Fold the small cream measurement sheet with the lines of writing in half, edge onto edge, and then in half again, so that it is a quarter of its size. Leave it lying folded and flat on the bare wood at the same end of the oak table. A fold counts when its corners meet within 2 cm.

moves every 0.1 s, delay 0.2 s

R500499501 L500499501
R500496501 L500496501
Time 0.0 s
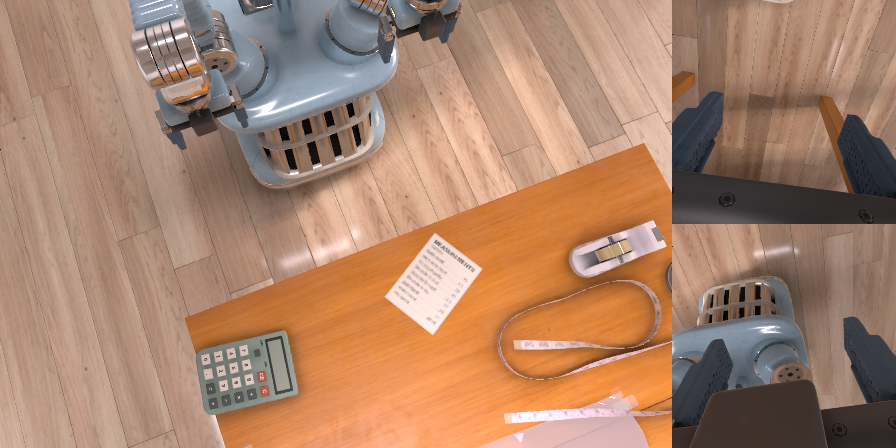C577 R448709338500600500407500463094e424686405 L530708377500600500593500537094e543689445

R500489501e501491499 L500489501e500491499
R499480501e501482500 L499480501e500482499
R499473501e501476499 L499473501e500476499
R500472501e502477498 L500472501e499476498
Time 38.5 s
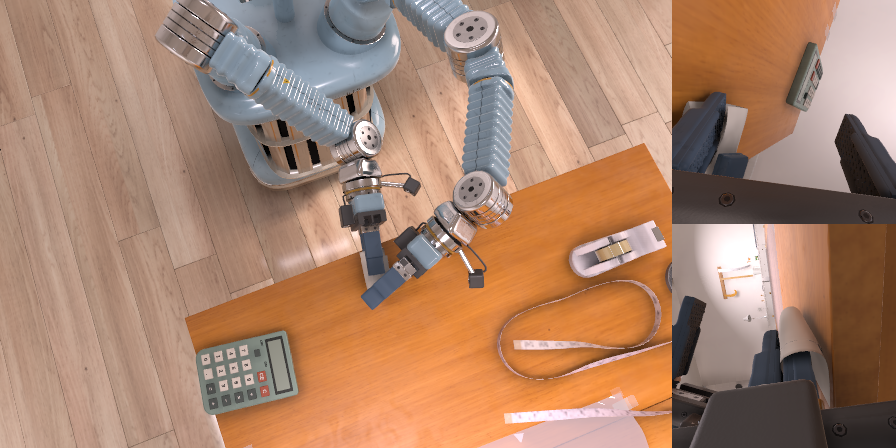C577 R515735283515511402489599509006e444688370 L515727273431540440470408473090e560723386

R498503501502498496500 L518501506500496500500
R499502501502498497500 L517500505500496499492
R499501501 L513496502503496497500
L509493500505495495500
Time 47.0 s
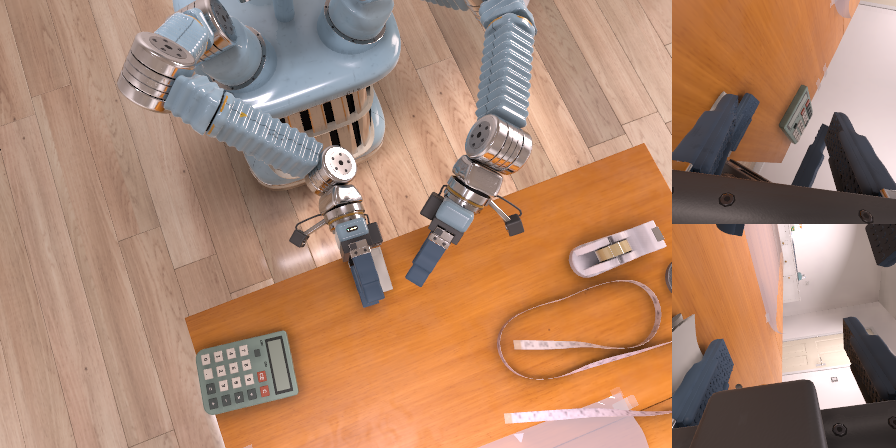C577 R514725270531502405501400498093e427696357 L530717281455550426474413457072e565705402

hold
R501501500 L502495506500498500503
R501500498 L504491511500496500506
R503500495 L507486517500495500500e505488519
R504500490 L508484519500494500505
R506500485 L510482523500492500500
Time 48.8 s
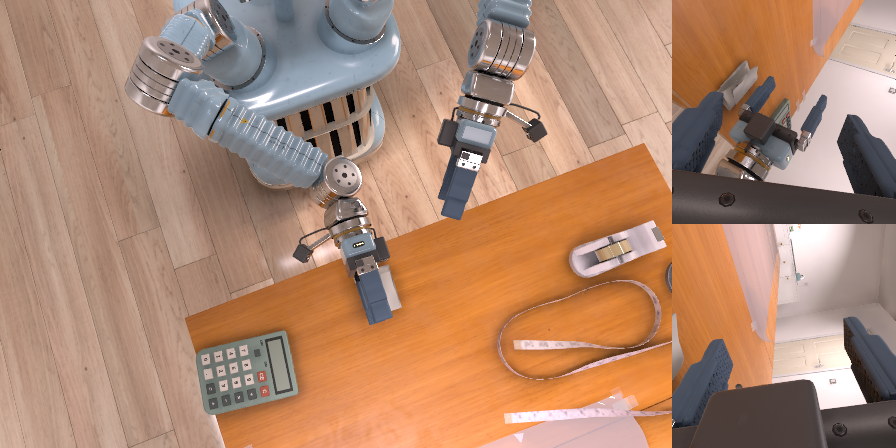C577 R516717262531502405501400498094e430696356 L541700304476550417487413452094e562686431

hold
R500499503503500496494
R501499504505500492488
R501500505507501487500
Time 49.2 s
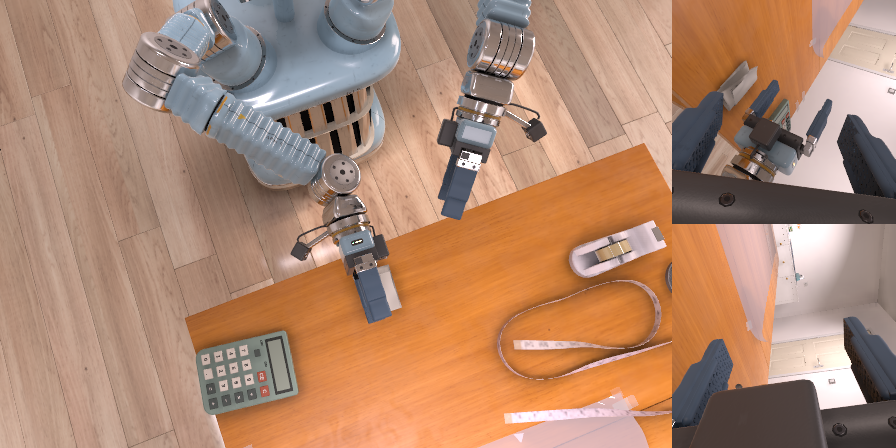C577 R515715263531502405501400498094e429696357 L541700304476550417487413452094e562686431

R501501505508501484494
R501502505509502482500
R501502505510502481494
R501503505509502481500
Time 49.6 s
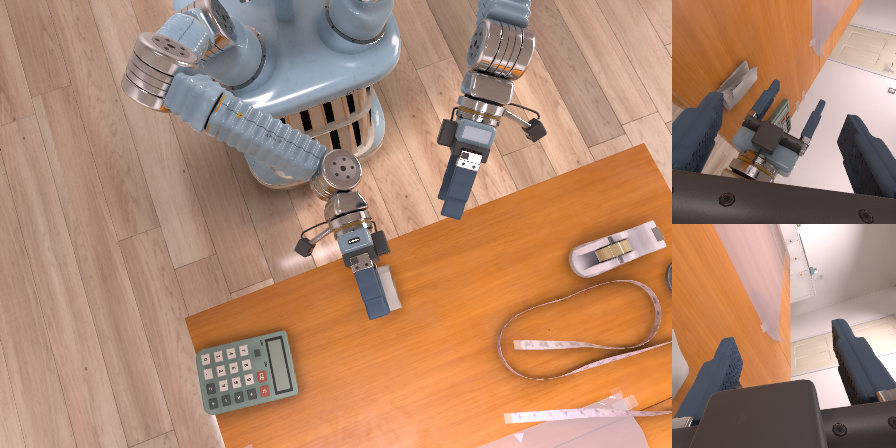C577 R516716264531506405483402488076e429696357 L541700304476550417487413452094e562686431

R500503504509502480494e496506494
R500504504509502481500
R500505504509503480494
R501505504508503481500
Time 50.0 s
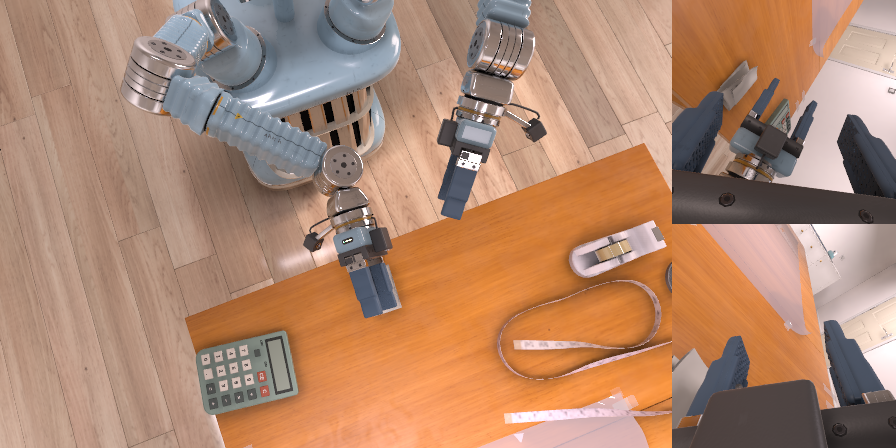C577 R516718266530511405458412476064e428696356 L541700304476550417487413452094e562686431

R501505503508503480494
R500505503508503481500
R501505504507503480494
R500506503507504480500
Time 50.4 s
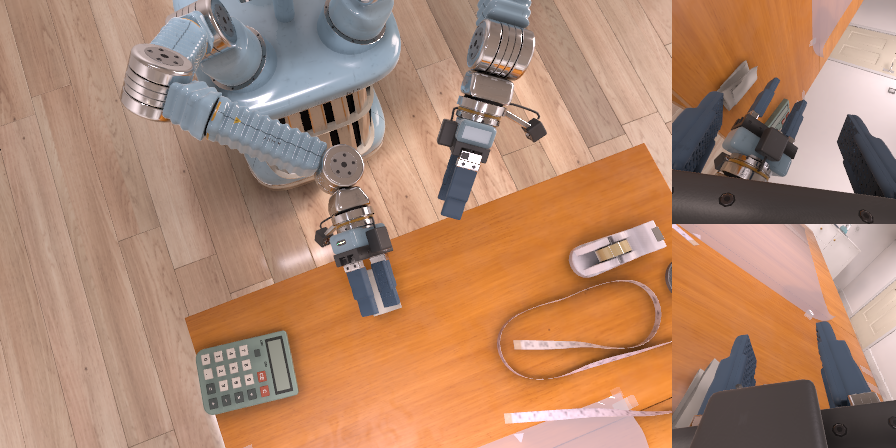C577 R517720267530514406436429469052e427698354 L541700304476550417487413452094e562686431

R500507502507504480500
R500507502507504481500
R500507502507504481500
R500507502507504480500
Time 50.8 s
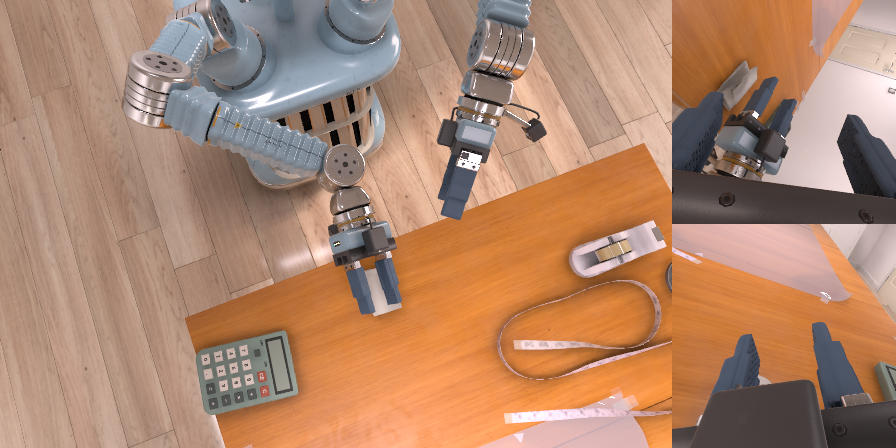C577 R517723268529516406419452467046e426700352 L541700304476550417487413452094e562686431

R500507502507504480500e497511490
R500507502506504481500
R499507501505503482500
R500506501504503484500
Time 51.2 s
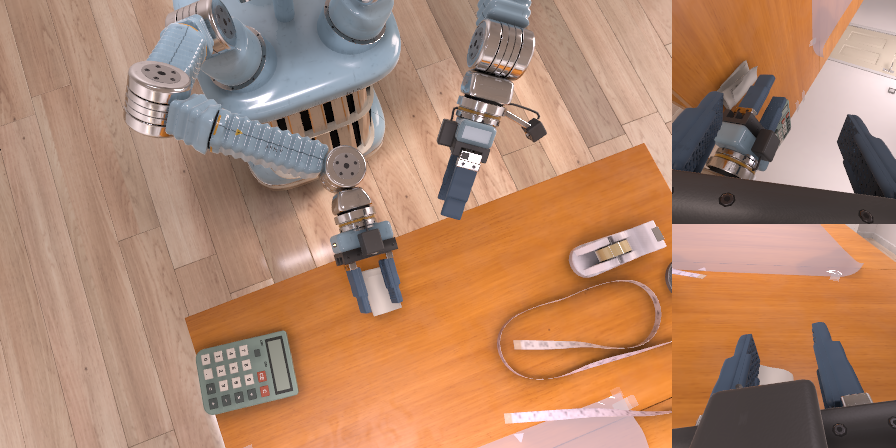C577 R517726268528518406408479468046e426703350 L541700304476550417487413452094e562686431

R499504501504503488500
R501502501502501493500
R500500501
R499499500500500500500
